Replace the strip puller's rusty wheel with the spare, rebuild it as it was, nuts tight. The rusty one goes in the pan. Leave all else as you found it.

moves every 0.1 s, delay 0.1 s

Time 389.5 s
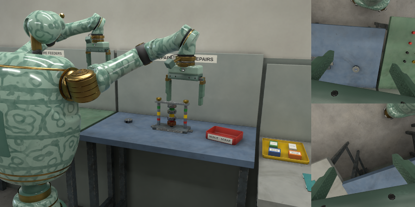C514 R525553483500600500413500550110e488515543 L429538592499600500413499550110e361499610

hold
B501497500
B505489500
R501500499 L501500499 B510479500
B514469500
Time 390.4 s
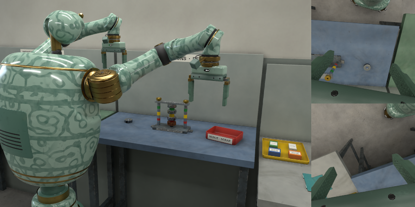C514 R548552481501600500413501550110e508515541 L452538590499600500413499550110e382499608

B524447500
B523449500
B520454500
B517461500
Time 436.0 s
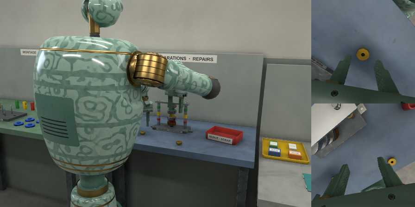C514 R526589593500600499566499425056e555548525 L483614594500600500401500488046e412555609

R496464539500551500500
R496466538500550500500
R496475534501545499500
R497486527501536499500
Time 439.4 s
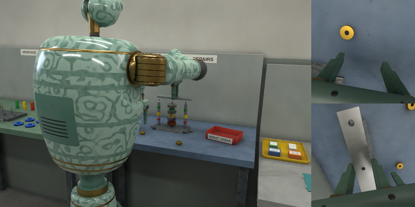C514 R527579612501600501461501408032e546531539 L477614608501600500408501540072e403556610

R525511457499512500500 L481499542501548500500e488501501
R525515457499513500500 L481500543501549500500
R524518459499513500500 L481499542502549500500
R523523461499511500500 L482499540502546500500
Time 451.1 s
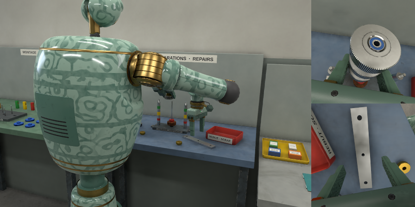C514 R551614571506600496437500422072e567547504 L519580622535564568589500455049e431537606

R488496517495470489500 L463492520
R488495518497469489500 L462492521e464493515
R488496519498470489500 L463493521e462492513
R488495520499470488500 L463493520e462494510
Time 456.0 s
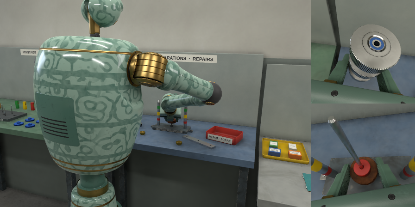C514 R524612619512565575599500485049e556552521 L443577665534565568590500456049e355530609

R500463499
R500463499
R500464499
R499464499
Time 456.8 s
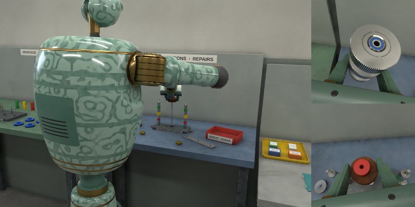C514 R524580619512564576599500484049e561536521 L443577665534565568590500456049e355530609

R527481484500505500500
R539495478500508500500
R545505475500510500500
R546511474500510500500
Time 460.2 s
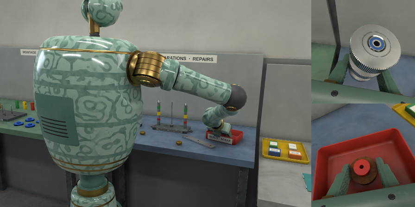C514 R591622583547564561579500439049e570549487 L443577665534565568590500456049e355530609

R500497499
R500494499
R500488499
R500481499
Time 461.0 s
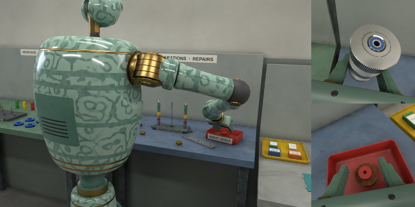C514 R590612583547564561579500439058e572543485 L443577665534565568590500456049e355530609

R466495512500496500500
R457499516500495500500
R453500517500494500500
R451500518500494500500
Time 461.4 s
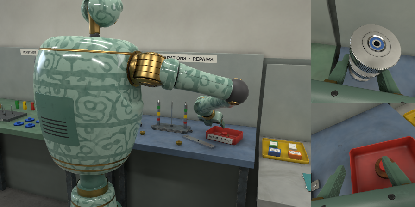C514 R577609589544564563582500443072e571545490 L443577665534565568590500456049e355530609

R451501518500494500500
R451501518500494500500
R450501518500494500500e489509528
R451501518500494500500e487508529
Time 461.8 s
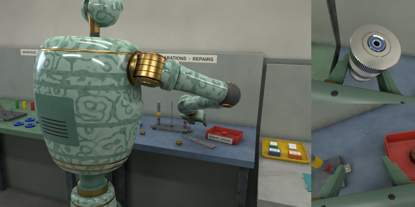C514 R555609597538564567587500451072e567550500 L443577665534565568590500456049e355530609

R451501518500494500500
R451501517500494501500
R451500517500494501500
R451500518501494500500
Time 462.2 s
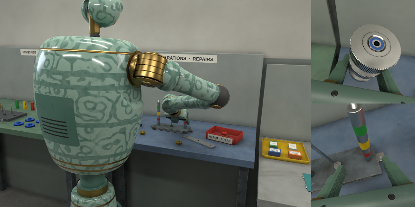C514 R536610604532564569591499458072e560554513 L443577665534565568590500456049e355530609

R450501518501494500500
R451501517500494500500
R451500517500494500500
R451500517500494500500e471503527
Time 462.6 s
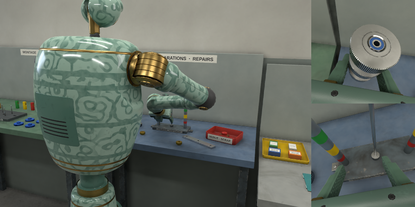C514 R511611613525564572595500468072e549559525 L443577665534565568590500456049e355530609

R451500517500494500500
R451500517500494500500
R453501516500494500500
R457500514501494501500
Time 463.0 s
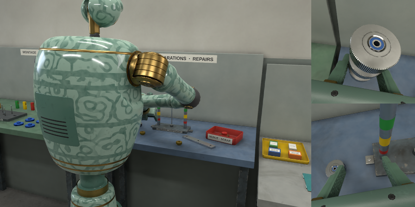C514 R492611620520565574597499475072e535561536 L443577665534565568590500456049e355530609

R468499510501496501500
R479499506500497500500
R490500503
R497499500
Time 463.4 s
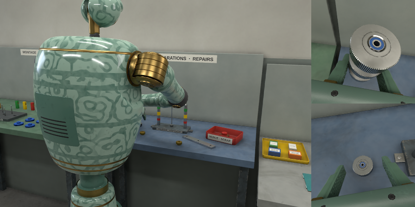C514 R475612626514564575598500482072e524561542 L443577665534565568590500456049e355530609

R500499499
hold
R501501500
R502507507
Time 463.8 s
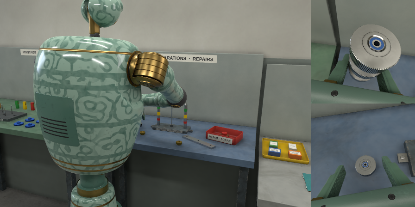C514 R474612627513564575599500483072e523561542 L443577665534565568590500456049e355530609

R503514513
R503519513
R502521509
R502516503
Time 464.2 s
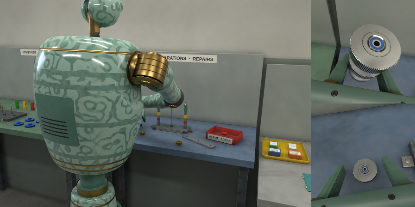C514 R475618632513564575599499483072e520562543 L443577665534565568590500456049e355530609

R501508500
hold
hold
R500499499500500500468
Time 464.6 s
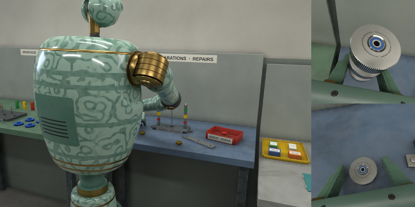C514 R475623633513564575599500483072e517564543 L443577665534565568590500456049e355530609

hold
R500499499
hold
hold
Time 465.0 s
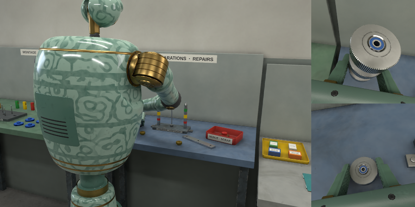C514 R475623633513565575599500483049e517564543 L443577665534565568590500456049e355530609

hold
R500497499
R502494498
R507485494501500500500
R512477488
R519470480
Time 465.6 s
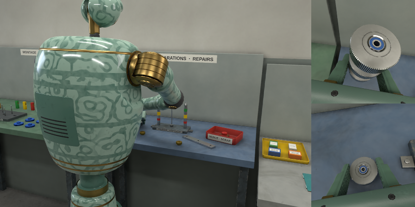C514 R477619631513564576599500483049e520563543 L443577665534565568590500456049e355530609

R526467475e541485487
R529466473
R529466473
R529466473500500500500
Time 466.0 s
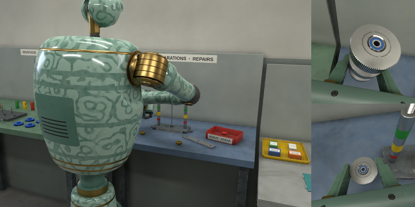C514 R489605620513564576599500483049e537557537 L443577665534565568590500455049e355530609

R529466472
R529466472
R530465474
R533466478500499500500
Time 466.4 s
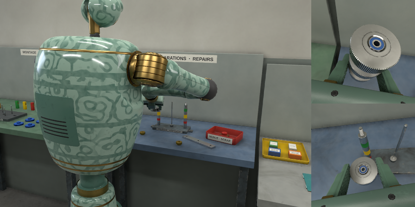C514 R502591609513564576599500483049e552550527 L443577665534565568590500455049e355530609

R535467484
R534472497
R531479511
R525490525
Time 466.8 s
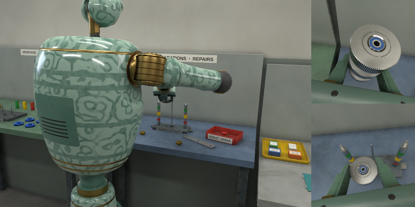C514 R515579604512565575599500485049e564540516 L443577665534565568590500456049e355530609

R519498533
R511502529
R505502519
R501500508
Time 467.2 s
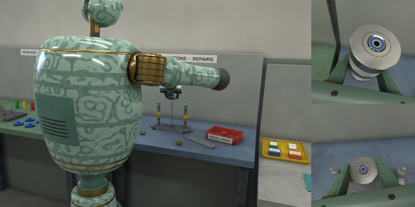C514 R524578618512565575599500484049e562537519 L443577665534565568590500456049e355530609

R500499501
hold
hold
R499505499
R498510499
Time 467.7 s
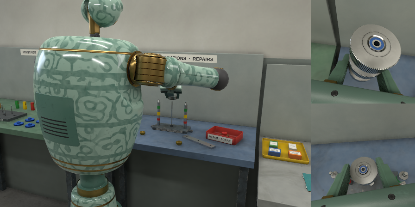C514 R524579619512565575599500484049e561538520 L443577665534565568590500456049e355530609

R499510499
R499507499
R499504499
hold
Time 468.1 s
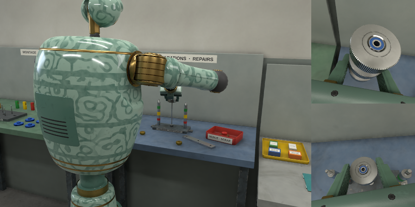C514 R524583620512565575599500484049e561540520 L443577665534565568590500456049e355530609

hold
R500498499501500500500
hold
hold
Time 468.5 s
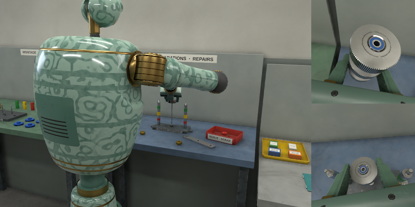C514 R524583620512564576599500484049e561541520 L443577665534565568590500456049e355530609

R499508499
R499519499
R500529499
R500535499
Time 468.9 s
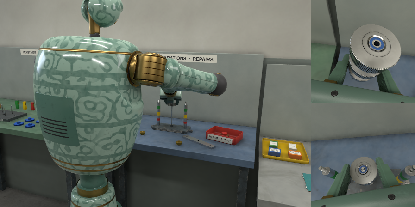C514 R524588620512564576599500484049e560543520 L443577665534565568590500456049e355530609

R500538499
R499539498
R499536498
R500531498
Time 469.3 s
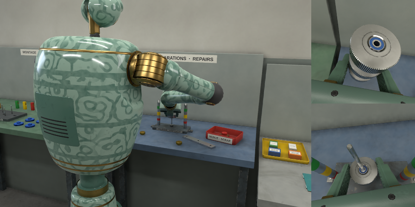C514 R524605620512564576599500484049e557552519 L443577665534565568590500456049e355530609

R500522499500500500500
R499512499
R499505498
R500502499
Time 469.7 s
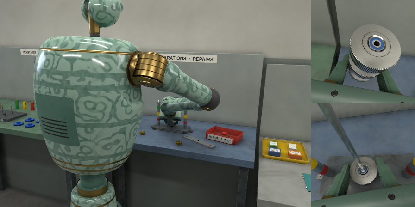C514 R524616620512564576599500484049e554558519 L443577665534565568590500456049e355530609

R500502499
hold
hold
R500501499499500500523
R500499499
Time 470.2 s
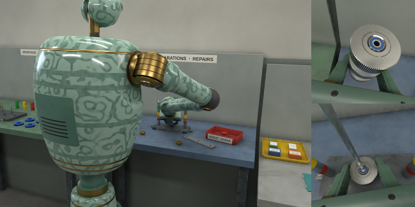C514 R524616620512564576599500484049e554558519 L443577665534565568590500456049e355530609

R500497499
R500495497
R500492490
R500489481501501500500
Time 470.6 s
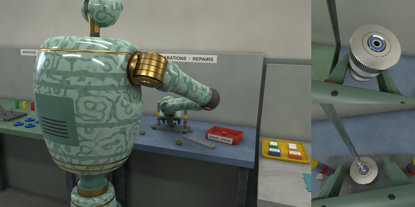C514 R523615620512564575599500484072e554558519 L443577665534565568590500456049e355530609

R505486470501503500500
R513485462500504500500
R523487459500506500500
R532490460500509500472
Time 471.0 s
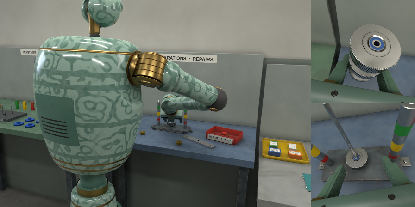C514 R525610610514564576598500481072e561556510 L443577665534565568590500455049e355530609

R538494464500511500500e516489466
R542497468500511500500
R544498469500511500500
R544498468500511500500
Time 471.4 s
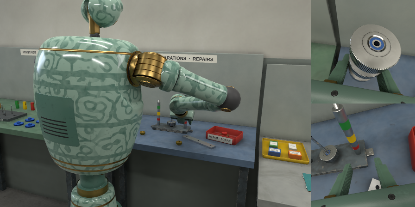C514 R542607592526564572594500466044e568552494 L443577665534565568590500456049e355530609

R544498468500512500500
R544498469500512500500
R546498473500511500500
R547498478500510500500
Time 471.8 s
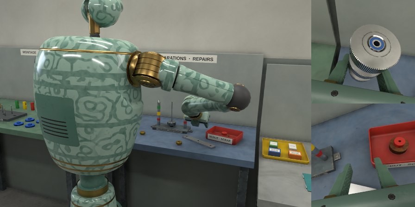C514 R562606578538564567587501450044e571547479 L443577665534565568590500455049e355530609

R545498491500509499500
R540498505500507499500
R529499512
R517499512500501500500
